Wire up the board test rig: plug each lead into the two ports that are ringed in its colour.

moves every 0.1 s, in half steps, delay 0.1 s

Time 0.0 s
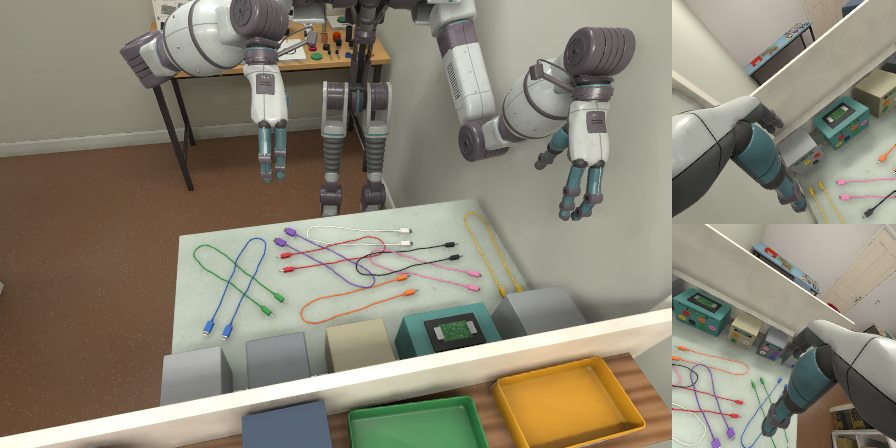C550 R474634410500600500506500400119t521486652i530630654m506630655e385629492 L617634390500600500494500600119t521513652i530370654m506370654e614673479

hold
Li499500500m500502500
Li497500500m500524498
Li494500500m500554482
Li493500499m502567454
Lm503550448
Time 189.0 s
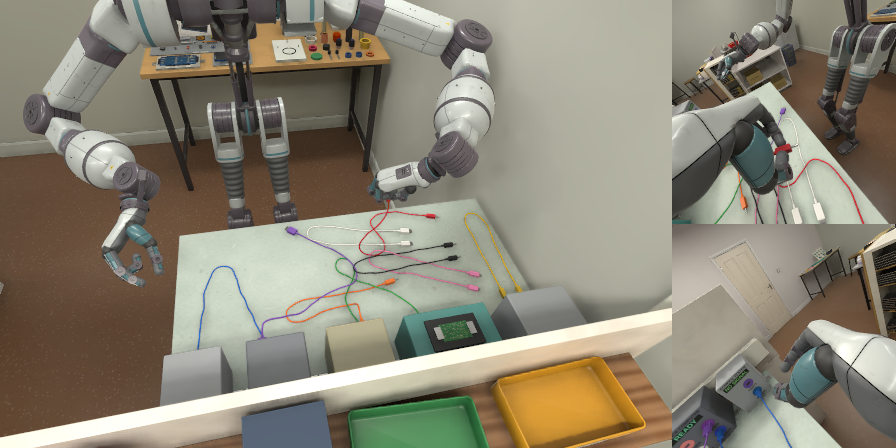C550 R398698372566544439432500427012t522535653i523580655m508555593e293680498 L546697438499598517600501503000t524457633i527429635m508444581e600631532

L560528510501542498500t501494498
L561532508501542498500t501493498i501507497m500500499e495512473
L561534508501540498500
L559538507501540498500
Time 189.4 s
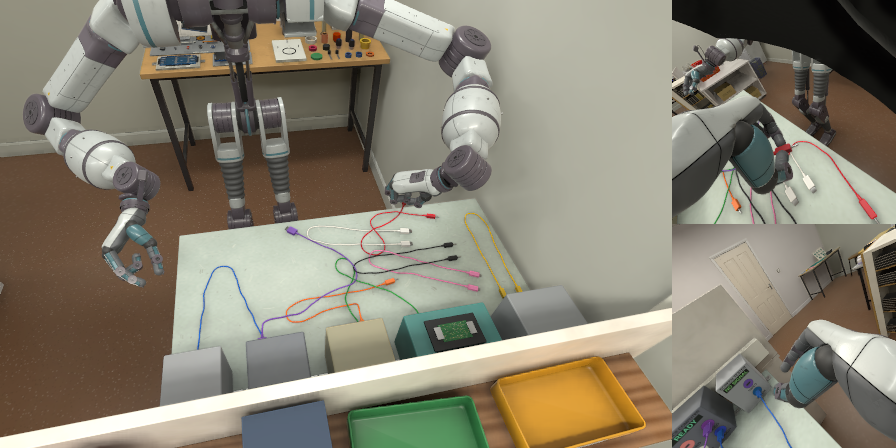C550 R398698372566544439432500427012t522535653i523580655m508555593e293680498 L558703440504599516597501475000t524456633i527429635m509444579e599633528

L557538508501542498500
L557538508501542498500
L557538507501542498500
L557538507501542498500
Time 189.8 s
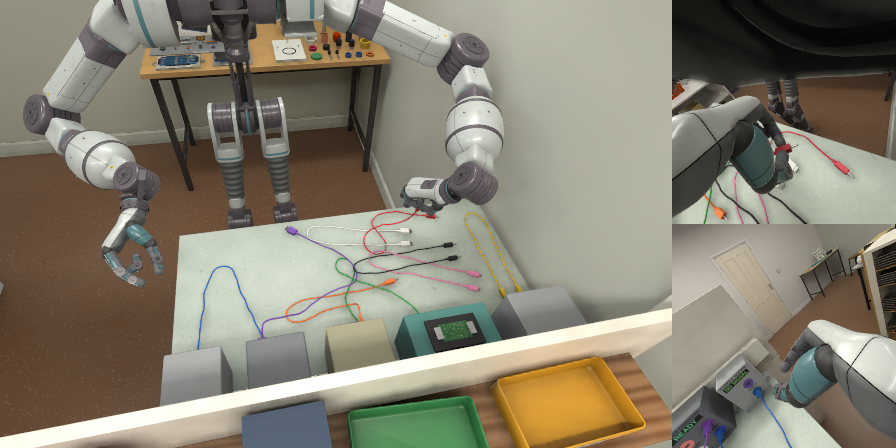C550 R398698372566544439432500427012t522535653i523580655m508555593e293680498 L570711441508599515586501449000t524456633i527429636m509444579e597637523

L557540507501542498500
L559540509501542498500
L559540509501542498500
L555540508499540497500
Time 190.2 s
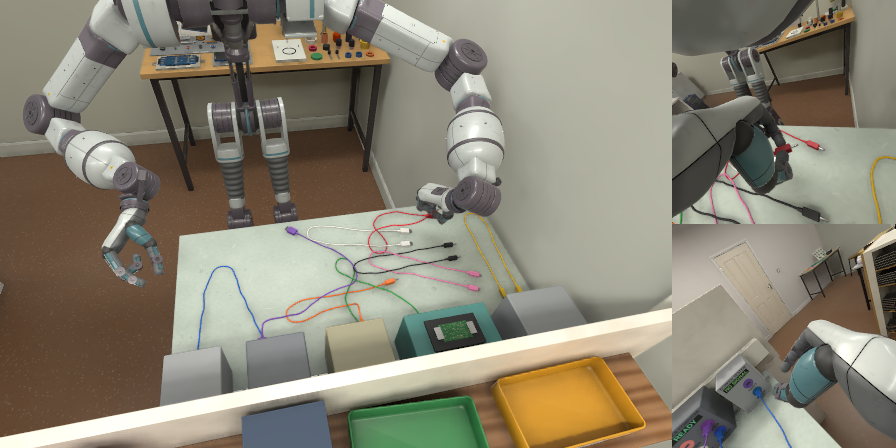C550 R398698372566544439432500427012t522535653i523580655m508555593e293680498 L582719443512599512568501426000t524456633i527429636m509444579e596639520

L555544508499540497500
L553548507499538497500
L547552507501530498500
L537552505501520498500e495508490
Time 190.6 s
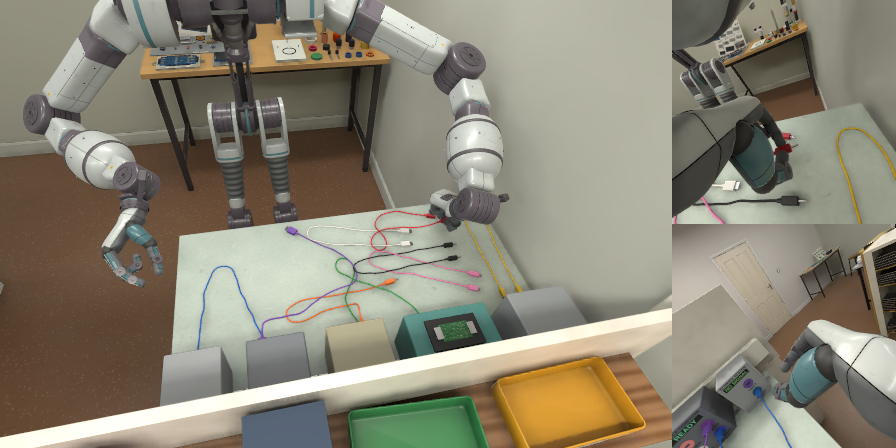C550 R398698372566544439432500427012t522535653i523580655m508555593e293680498 L593727444515599508546500411000t524456633i527429636m509444579e595641518

L522548504499510497500
L509536499t501495498i501505497
L500520500t500498499i500502499
Lt500501500i500499500
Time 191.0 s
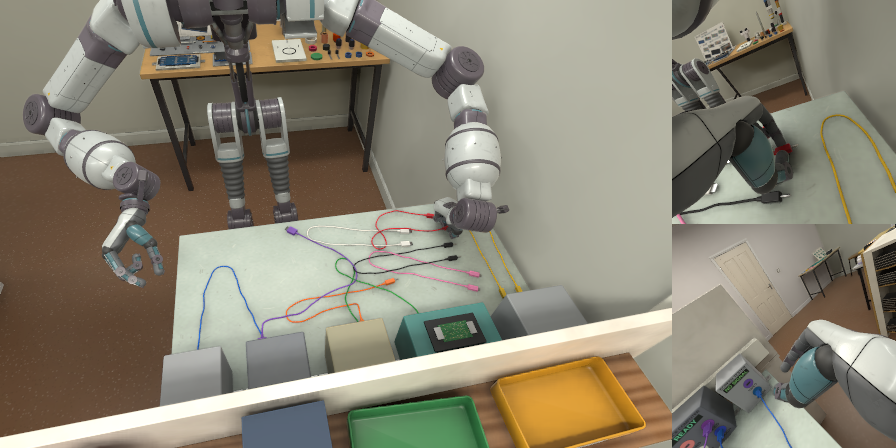C550 R398698372566544439432500427012t522535653i523580655m508555593e293681498 L597736444516598507541500409000t524456633i527429636m509444579e594643516

hold
Lt500501500i500499500
Lt500501500i500499500
Lt500503500i499497500
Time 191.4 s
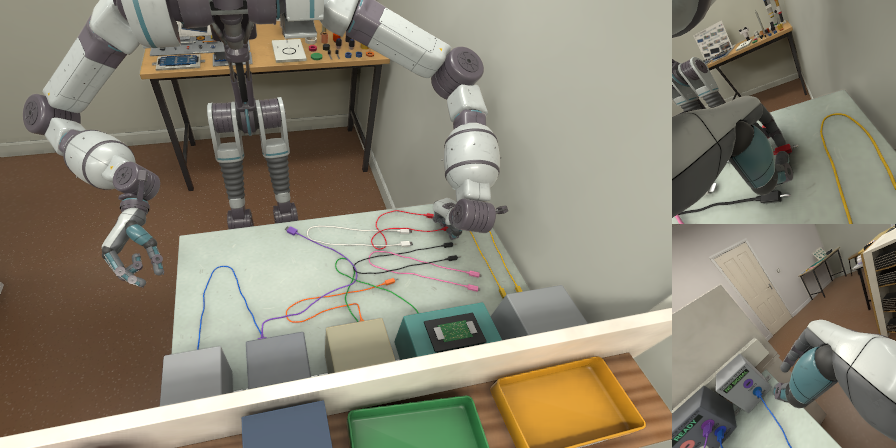C550 R398698372566544439432500427012t522535653i523580655m508555593e293680498 L597736444516598507540500409001t523458633i527427636m509444579e594644516

Lt501508500i499492499m500501504
Lt501510501i499490499m500501508
Lt500506500i499493499m500502509
Lt500502500m500500508
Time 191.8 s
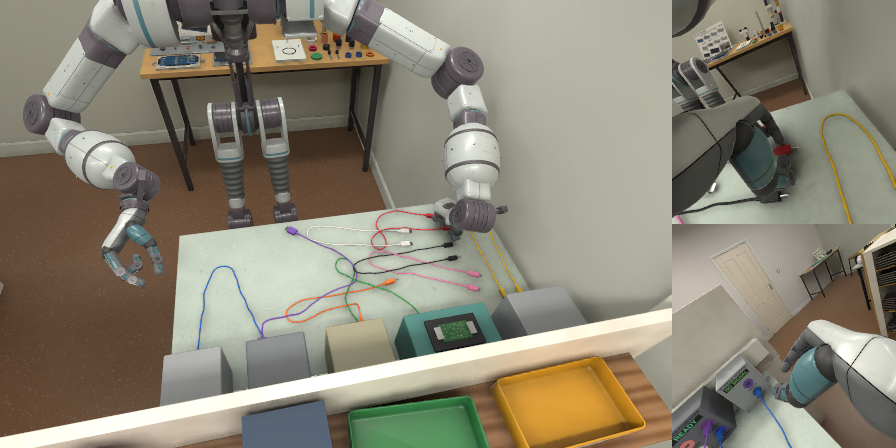C550 R398698372566544439432500427012t522535653i523580655m508555593e293681498 L597736444516598507540500409013t524466634i526419635m509446585e594643516

Lm500500506
hold
Lm500500502
Lm500500501
hold
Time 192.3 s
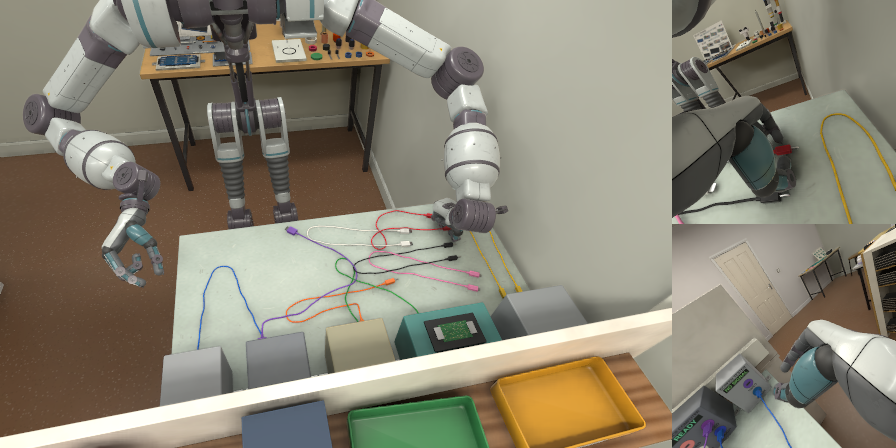C550 R398698372566544439432500427012t522535653i523580655m508555593e293681498 L597736444516598507540500409014t524466633i526417635m509446592e594643516

hold
L501478498t500497500i500503500
L498454493500502500500t500498499i500502499
L495438473500506500500t500499500i500501500e506468483
L489444449502512501500i500501500e502462454
L485460420502518501500t500498499i500503499m500500498e493464423
